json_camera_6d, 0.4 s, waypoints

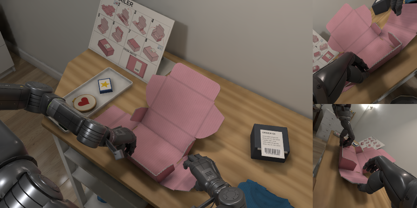R 113 231 1082, -18 29 94, -36 -91 21, 50, tips 15 14 124, 21 79 125, 4 79 125, -12 80 122, -27 81 109. L -102 174 1183, 2 68 73, -73 51 -46, 0, tips 15 -40 124, 21 -52 125, 4 -52 125, -11 -50 119, -27 -51 108. Base. Camera 1047, -1 -68 -74
{"right": {"position": [0.113, 0.231, 1.082], "rotation": [-0.913, 0.304, -0.272, -0.364, -0.907, 0.210], "gripper": 0.050, "thumb": [0.015, 0.014, 0.124], "index": [0.021, 0.079, 0.125], "middle": [0.004, 0.079, 0.125], "ring": [-0.012, 0.080, 0.122], "little": [-0.027, 0.081, 0.109]}, "left": {"position": [-0.102, 0.174, 1.183], "rotation": [0.687, 0.526, -0.502, -0.727, 0.512, -0.457], "gripper": 0.000, "thumb": [0.015, -0.040, 0.124], "index": [0.021, -0.052, 0.125], "middle": [0.004, -0.052, 0.125], "ring": [-0.011, -0.050, 0.119], "little": [-0.027, -0.051, 0.108]}, "base": [0.000, 0.000, 0.000]}

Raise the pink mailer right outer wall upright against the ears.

{"right": {"position": [0.082, 0.189, 1.076], "rotation": [-0.878, 0.355, -0.321, -0.461, -0.805, 0.373], "gripper": 0.048, "thumb": [0.015, 0.016, 0.124], "index": [0.021, 0.078, 0.125], "middle": [0.004, 0.079, 0.125], "ring": [-0.012, 0.080, 0.122], "little": [-0.028, 0.082, 0.109]}, "left": {"position": [-0.103, 0.175, 1.184], "rotation": [0.687, 0.528, -0.500, -0.727, 0.510, -0.460], "gripper": 0.000, "thumb": [0.019, -0.069, 0.110], "index": [0.020, -0.036, 0.117], "middle": [0.004, -0.045, 0.122], "ring": [-0.011, -0.047, 0.118], "little": [-0.027, -0.051, 0.108]}, "base": [0.000, 0.000, 0.000]}
